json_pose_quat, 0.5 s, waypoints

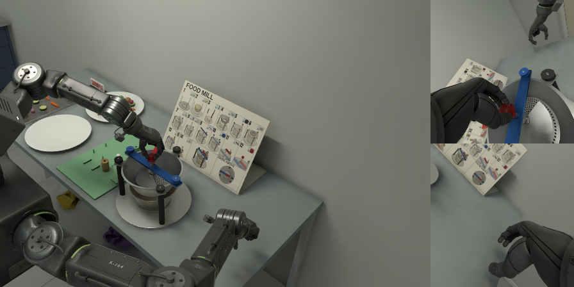R 534 -419 89, 0 0 -100, 100 9 0, 40, tips 13 13 104, 20 65 105, 5 66 105, -8 34 55, -18 33 50. L 519 -41 214, 2 0 -100, -77 64 -1, 14, tips 12 -25 105, 20 -50 105, 5 -53 105, -8 -36 47, -18 -35 43. Base. Camera -152 -850 1063, 62 50 -60, 66 -75 5
{"right": {"position": [0.534, -0.419, 0.089], "rotation": [0.002, -0.675, -0.738, -0.001], "gripper": 0.040, "thumb": [0.013, 0.013, 0.104], "index": [0.020, 0.065, 0.105], "middle": [0.005, 0.066, 0.105], "ring": [-0.008, 0.034, 0.055], "little": [-0.018, 0.033, 0.050]}, "left": {"position": [0.519, -0.041, 0.214], "rotation": [0.009, -0.424, 0.906, -0.003], "gripper": 0.014, "thumb": [0.012, -0.025, 0.105], "index": [0.020, -0.050, 0.105], "middle": [0.005, -0.053, 0.105], "ring": [-0.008, -0.036, 0.047], "little": [-0.018, -0.035, 0.043]}, "base": [0.000, 0.000, 0.000]}

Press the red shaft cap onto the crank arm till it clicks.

{"right": {"ring": [-0.008, 0.034, 0.056]}, "left": {"rotation": [0.009, -0.424, 0.906, -0.002], "gripper": 0.024, "thumb": [0.012, -0.019, 0.105], "index": [0.020, -0.056, 0.105], "middle": [0.005, -0.058, 0.105], "little": [-0.018, -0.034, 0.043]}}
